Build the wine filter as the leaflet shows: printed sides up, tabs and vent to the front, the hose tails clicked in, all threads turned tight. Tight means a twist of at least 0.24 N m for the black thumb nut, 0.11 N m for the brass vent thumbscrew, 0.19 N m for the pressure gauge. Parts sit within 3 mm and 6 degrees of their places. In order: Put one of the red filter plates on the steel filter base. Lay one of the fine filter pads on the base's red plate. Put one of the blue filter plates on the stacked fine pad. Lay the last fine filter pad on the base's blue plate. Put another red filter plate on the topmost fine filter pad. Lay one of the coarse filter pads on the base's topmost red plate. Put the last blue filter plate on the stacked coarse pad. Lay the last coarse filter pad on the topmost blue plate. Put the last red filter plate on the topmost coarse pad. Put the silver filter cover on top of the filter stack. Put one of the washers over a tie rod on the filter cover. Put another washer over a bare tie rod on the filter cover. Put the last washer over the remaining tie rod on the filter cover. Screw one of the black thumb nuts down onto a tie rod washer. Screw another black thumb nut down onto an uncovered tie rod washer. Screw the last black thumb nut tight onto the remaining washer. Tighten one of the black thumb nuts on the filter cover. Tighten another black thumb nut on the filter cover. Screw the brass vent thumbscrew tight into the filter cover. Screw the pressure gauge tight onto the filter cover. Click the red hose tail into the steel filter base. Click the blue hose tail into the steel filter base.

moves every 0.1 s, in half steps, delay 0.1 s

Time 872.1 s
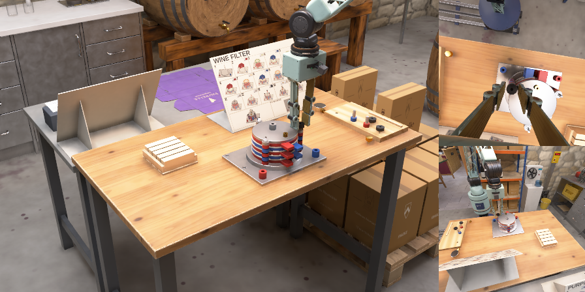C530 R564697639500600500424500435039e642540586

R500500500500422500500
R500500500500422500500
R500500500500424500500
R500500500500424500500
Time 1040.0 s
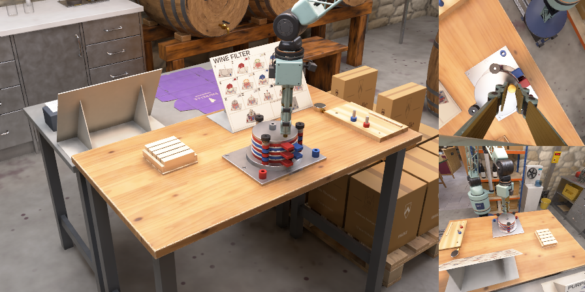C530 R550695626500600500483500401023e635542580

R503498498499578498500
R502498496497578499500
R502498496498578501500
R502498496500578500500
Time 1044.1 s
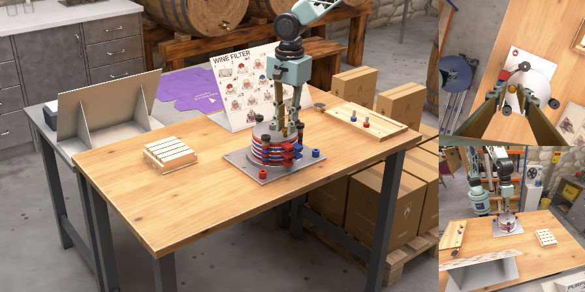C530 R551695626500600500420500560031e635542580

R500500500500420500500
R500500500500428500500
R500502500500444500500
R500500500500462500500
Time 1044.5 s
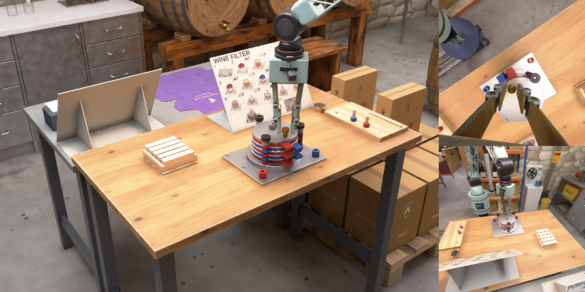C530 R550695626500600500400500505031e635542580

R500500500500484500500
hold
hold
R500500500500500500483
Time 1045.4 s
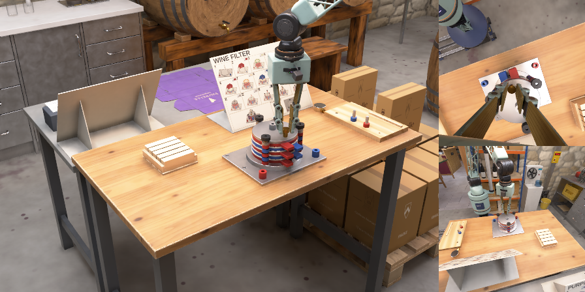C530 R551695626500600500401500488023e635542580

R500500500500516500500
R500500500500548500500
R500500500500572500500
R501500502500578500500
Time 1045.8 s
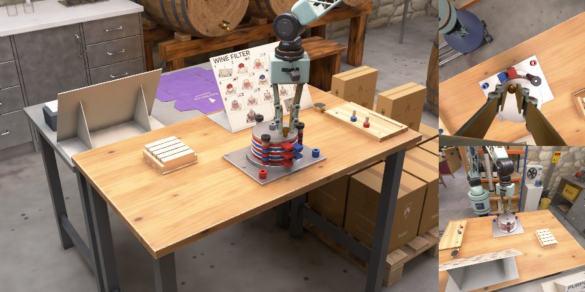C530 R551695626500600500400500505023e635542580

R501500502500578500500
R501500502500580500500
R502500499500580500500
R502500499500578500500
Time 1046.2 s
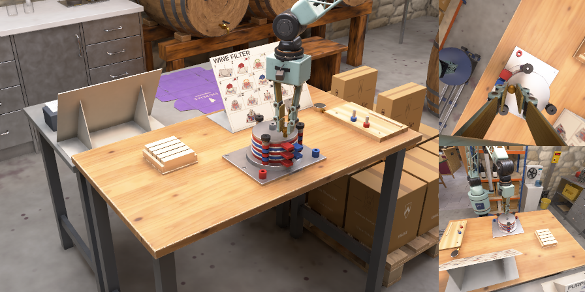C530 R550695626500600500422500563023e635542580

R503500501500580500500
R503500501500580500500
R502500499500580500500
R501500497500580500500
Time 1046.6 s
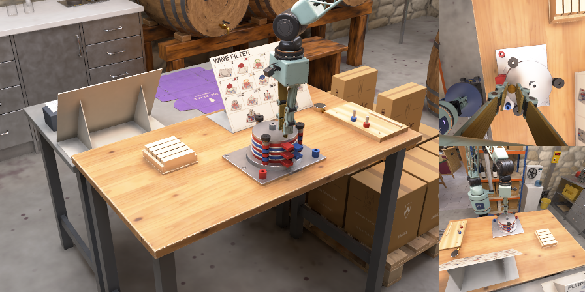C530 R550695626500600500472500596024e635542580

R502500499500574500500
R502500499500560500500
R502500499497540499500
R499500498497518499500
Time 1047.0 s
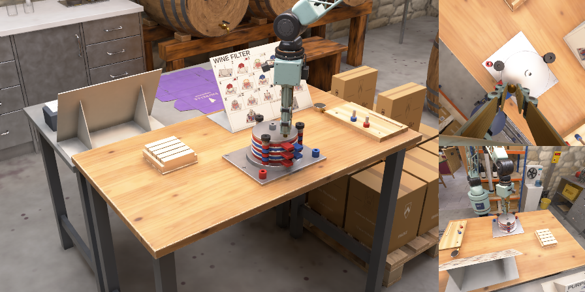C530 R551695626500600501526499597024e635542580

hold
R499500498
hold
R499500498500500500510
hold
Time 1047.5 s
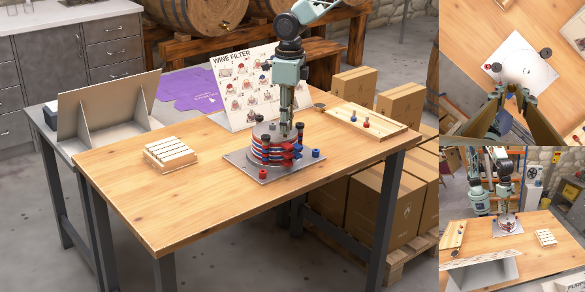C530 R551695626500600500533500594023e635542580

hold
hold
hold
hold
R500474500
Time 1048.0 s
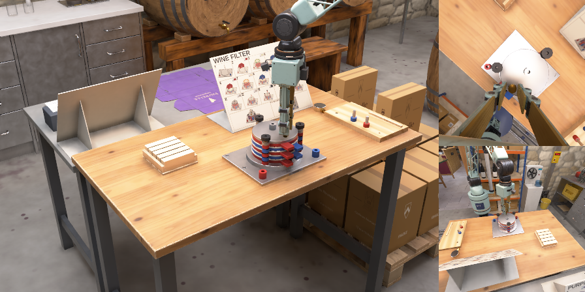C530 R551695626500600500533500594033e635542580

R501452502
R506456510500496500500
R511482528500488500504
R525502555500470500500
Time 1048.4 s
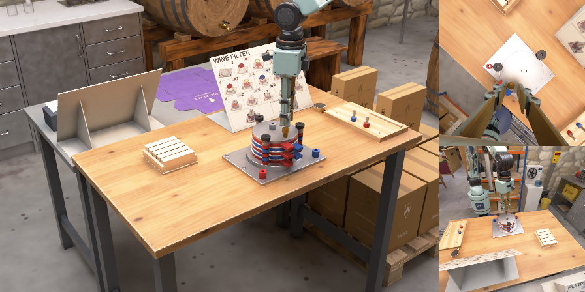C530 R551687628500600500530500595033e638540579

R534510580500454500506
R537516594500446500500
R539516593500442500500
R537520589502450499500
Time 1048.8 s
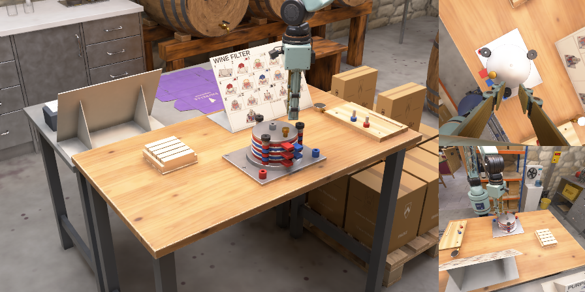C530 R559689645499600499495501600040e641541587

R536524588503458498504
R536526588504454500500
R539528593504448500503
R541530596503446501500
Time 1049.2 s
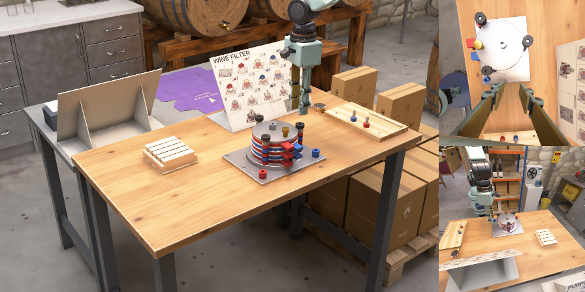C530 R568695667500600499454501589048e642547602

R540528595503446501503
R541528596504446500500
R541530592504448500500
R540530595504448500500
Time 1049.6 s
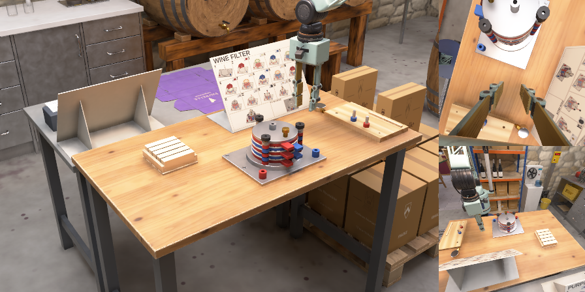C530 R577702688500600498421501562051e644553615

R540530595504448500505
R538530596504448500500
R538530596504448500503
R540530595504446500500
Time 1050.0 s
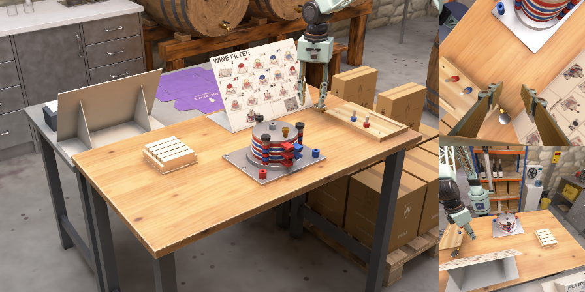C530 R585707707500600498405500530058e645560626

R540530595504448500500
R538530596504448500500
R537528594504448500504
R534524580504456500500
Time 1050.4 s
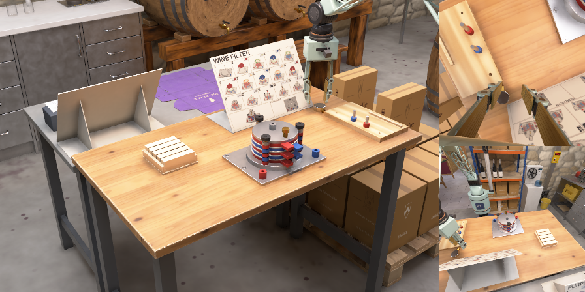C530 R594714728500600498401500489062e648570640

R525520560505468501500
R512512532505482501500
R503504510
hold
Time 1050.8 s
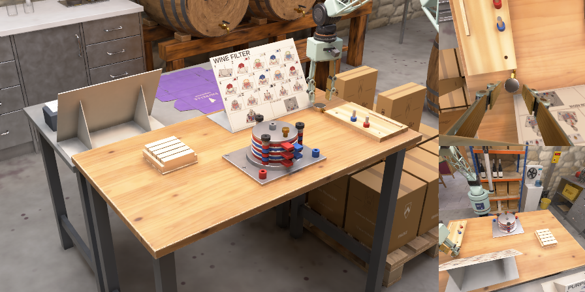C530 R599717739499600499405499468063e650577649

hold
hold
hold
hold
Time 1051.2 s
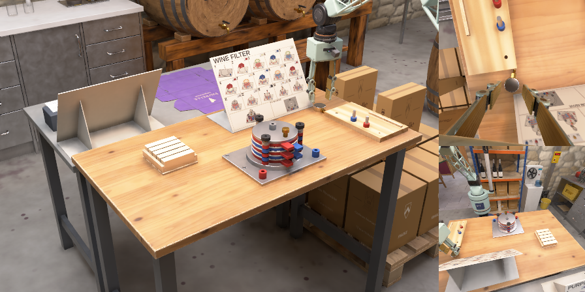C530 R599717739500600500405500469063e650576648

R499524498500502500496
R498548497500506500500
R499550498
R499532498
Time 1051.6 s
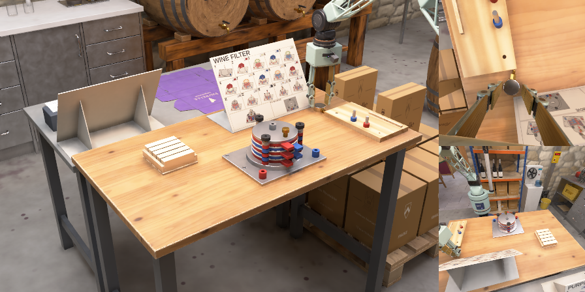C530 R599724738500600500404500471059e649578649

R500516500500500500500
hold
hold
R500498500500500500479
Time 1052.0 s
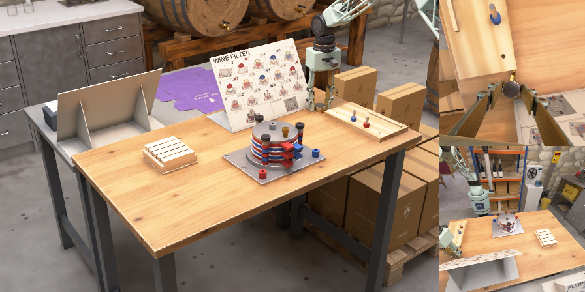C530 R599727738500600500404500472059e648580651

hold
hold
hold
hold
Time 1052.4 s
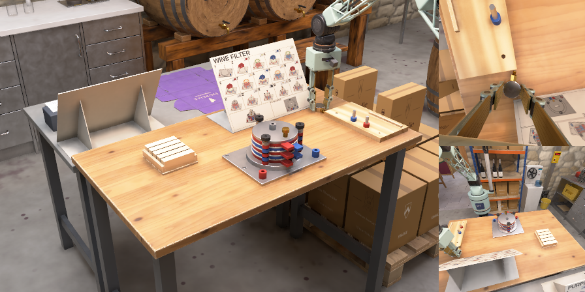C530 R599727738500600500404500472048e648580651

hold
R500478500
R499458498
R495456491499496503500
R487472482496490505500
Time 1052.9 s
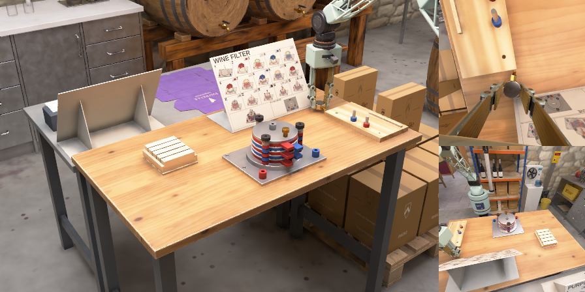C530 R599722738500600500404500472048e649578649

R478476466487476510500
R472474451479462516500
R467476443475456521500
R464478437473456522500
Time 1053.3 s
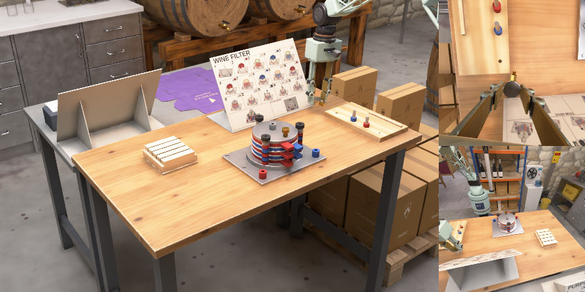C530 R595716731494600492411491455048e650575647

R463476436473454522500
R464476437472454523500
R464476437474456527500
R462478437477460532500
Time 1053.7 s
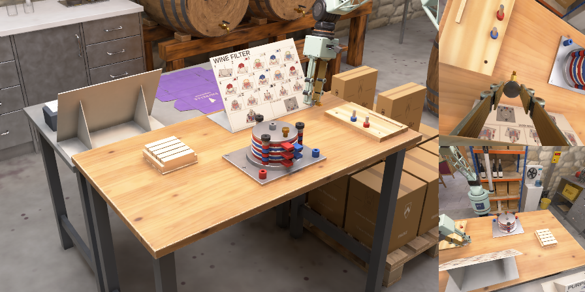C530 R586711717485595472435469431048e650577649

R463476436479462535500
R464476437480460537500
R464476437478462538500
R464476437478462538500
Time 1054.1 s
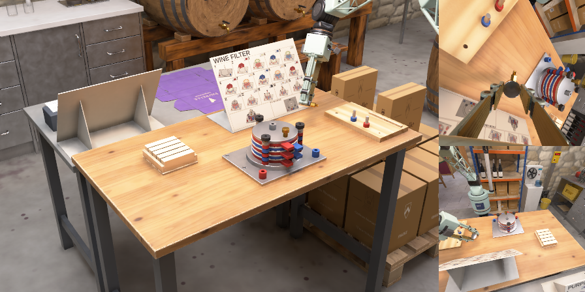C530 R578705703475585454469448421048e650579650

R464474437479462540500
R464474437483466542500
R464476437485470546500
R463476436484472548500
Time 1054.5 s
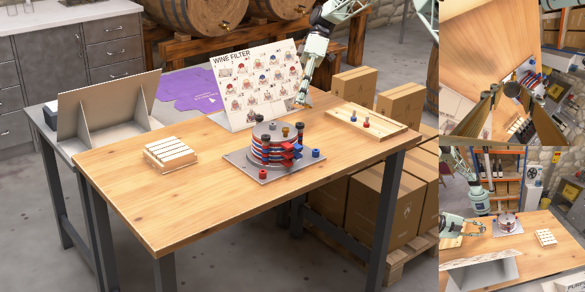C530 R570700689468571437508436424048e647583652

R463476438484474548500
R464476440486474547500
R467476443487474549500
R469480446486476547500
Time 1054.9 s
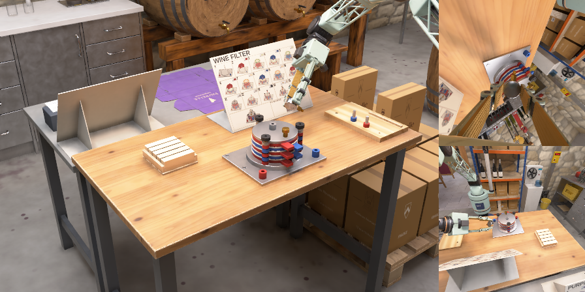C530 R562694675461552424546440435048e644586654

R465480439486482547500
R460478431488488548500
R461480432492490551500
R467486443490490552500
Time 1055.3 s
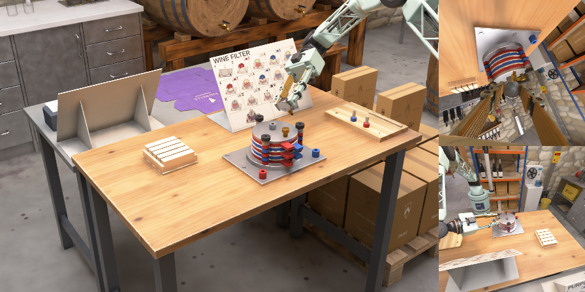C530 R554689662458532415574458447048e639591654

R470490448489490553500
R469492451489492553500
R472492451491494544500
R476496458493494532500
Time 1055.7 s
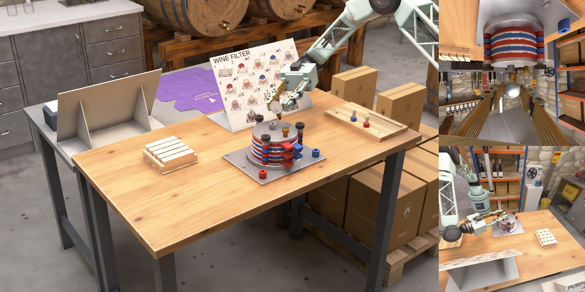C530 R546687649456510411588488455048e632597654

R486496476497496518500
R495500491
hold
hold
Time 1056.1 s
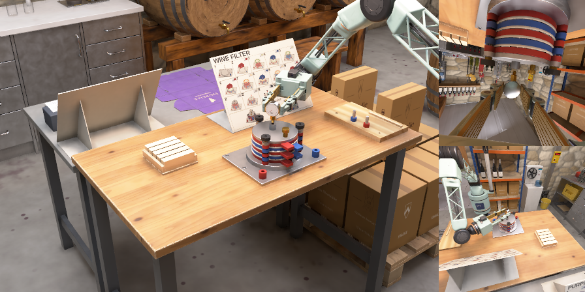C530 R543686643458501409591501458048e627601653

hold
hold
hold
R500506500
R500512500
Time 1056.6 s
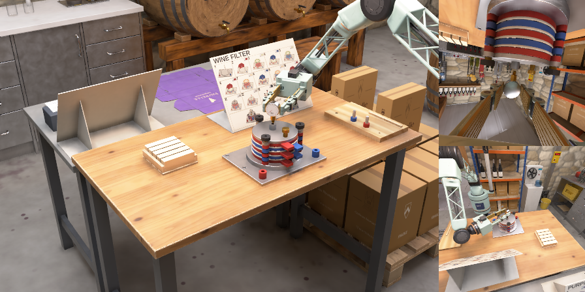C530 R543686644457501410590501457048e628601653

R500512500
R500508500
R500510500
R500512500
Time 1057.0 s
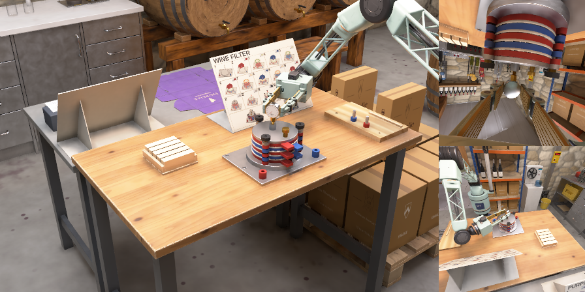C530 R543687644457500410590501457048e627602654

hold
R500514500
hold
hold
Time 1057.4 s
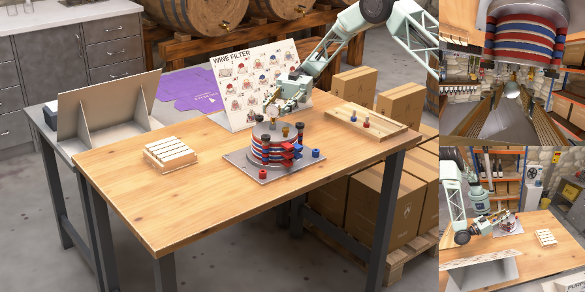C530 R543687644457499410590501457048e627603654

R499508498
R499502498
R499496498
R500490500
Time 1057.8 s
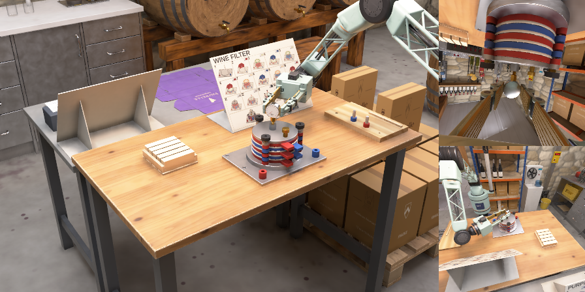C530 R543687644457500410590501457048e627602654

hold
hold
hold
hold
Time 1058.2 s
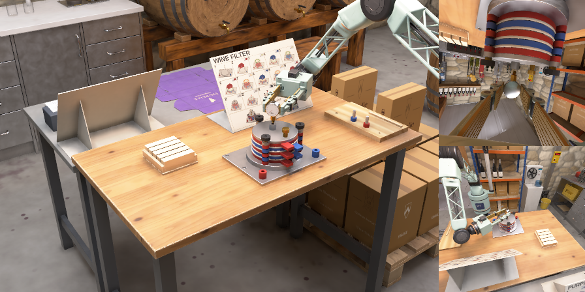C530 R543686644457501410590500457048e628601653

hold
R500504500
R500510500
R500512500
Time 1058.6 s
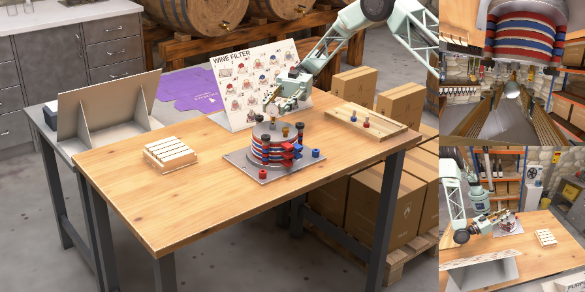C530 R543686644457501410590501457048e628601654

R500508500
R499506498
R499504498
hold
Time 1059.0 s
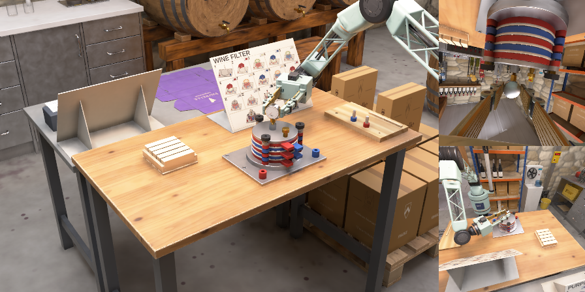C530 R543688644457501410590501457048e627602654

R500502500
hold
hold
R499502498499500498518
hold
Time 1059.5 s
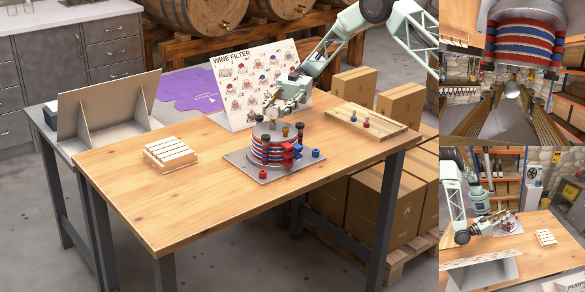C530 R543689644457501410590501457048e627603654

hold
hold
hold
hold
R500498500510500497500
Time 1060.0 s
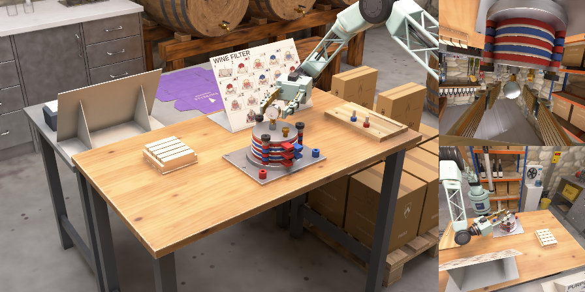C530 R543689644457501410590500457066e627603654

R500496500528500489500
R501490497545500479500
R500490496556500473500
R500490496562500471500
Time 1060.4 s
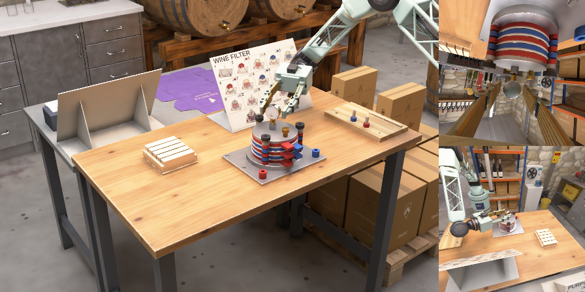C530 R543688643459525412590500457066e630592648

R500492496564500470500
R500490496564500470500
R496492493564500470500
R496492493565500469500
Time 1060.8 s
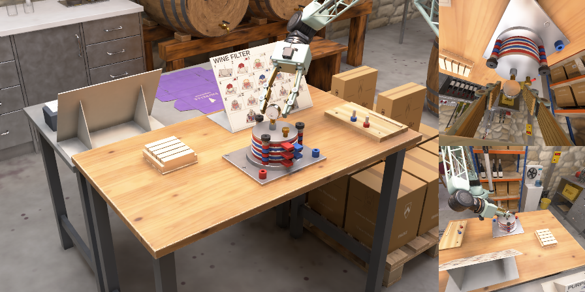C530 R543686642468567433590500457066e635568628

R496494493565500469500
R497494490564498470500
R495496491564498470500
R493496492560500472500
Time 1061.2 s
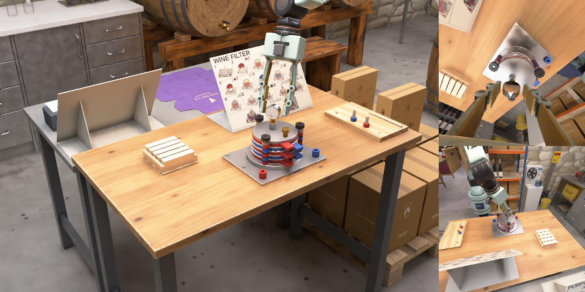C530 R542686641486594469590500457066e635552604

R495496491551500476500
R497498495535500485476
R499500498518500492500
hold
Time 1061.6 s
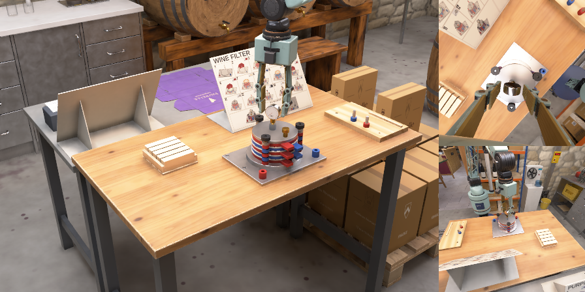C530 R541685640499600499590501457062e632546587

hold
hold
hold
R499502498500500500492
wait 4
R499498498
R499494498
R499492498
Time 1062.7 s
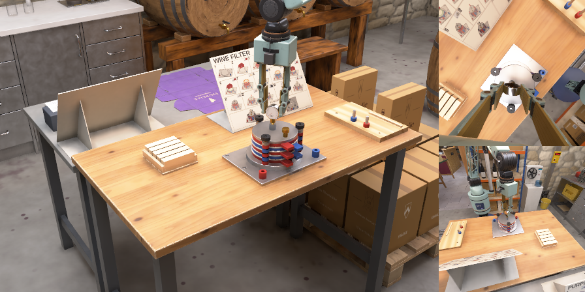C530 R541685640500600501590500457048e632546586

R499492498500494500500
R499492498499466498500
R499494498499436498500
R500500500498424501500
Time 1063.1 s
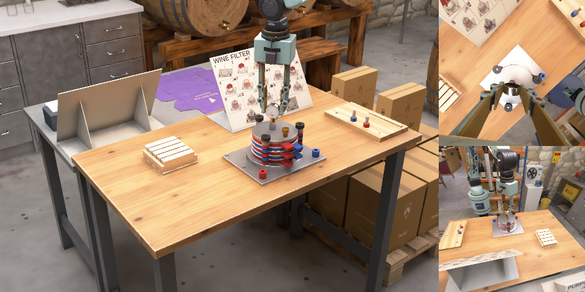C530 R541684640500600500597500475048e632546586

R500500500498424501500
R500500500500424500500
R500500500500426500500
R500498500500440500500
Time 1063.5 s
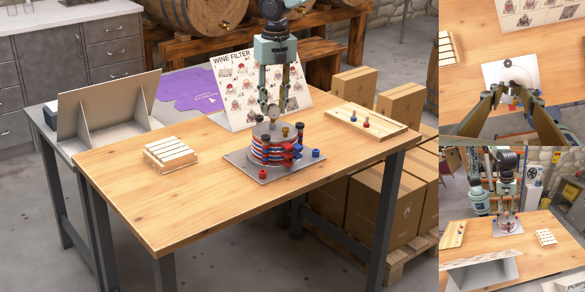C530 R541684640500600500594500534048e632546586

R500498500500460500500
R500500500500480500500
hold
hold
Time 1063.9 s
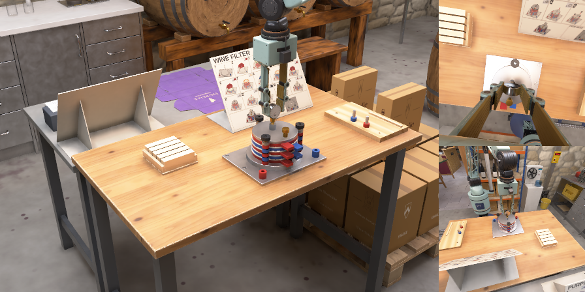C530 R541684640500600500582500557048e631546586

hold
R500502500
R500506500
hold
R500502500
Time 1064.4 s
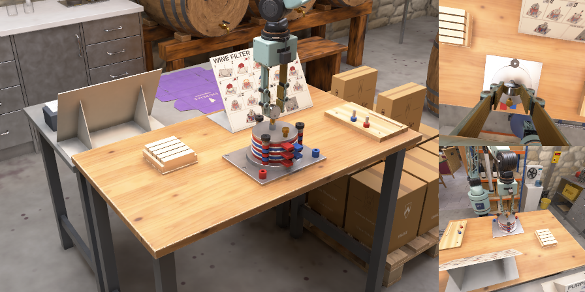C530 R541685640500600500582500557048e631546586

R500504500
hold
hold
R502504499500534500500
